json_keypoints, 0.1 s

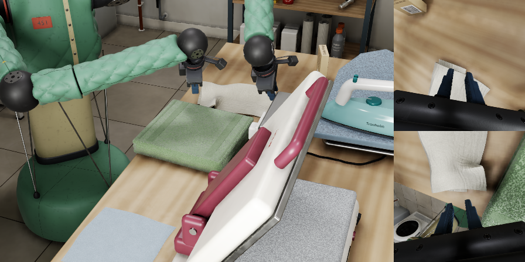R 640 331 77, -39 18 -90, 84 -34 -43, 24. L 764 544 64, -23 41 -88, 73 -52 -44, 24. Camera 2087 -274 957, -77 32 -56, 40 92 -2
{"right": {"points": [686.7, 309.3, 185.8, 621.7, 338.6, 86.7, 658.5, 323.7, 68.0]}, "left": {"points": [792.0, 493.9, 169.5, 780.0, 532.0, 54.2, 748.1, 555.1, 73.6]}}

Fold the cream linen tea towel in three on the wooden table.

{"right": {"points": [677.4, 321.2, 191.9, 617.2, 341.9, 87.8, 656.8, 331.5, 72.1]}, "left": {"points": [780.0, 497.8, 176.8, 773.7, 527.7, 58.7, 744.9, 556.2, 75.6]}}
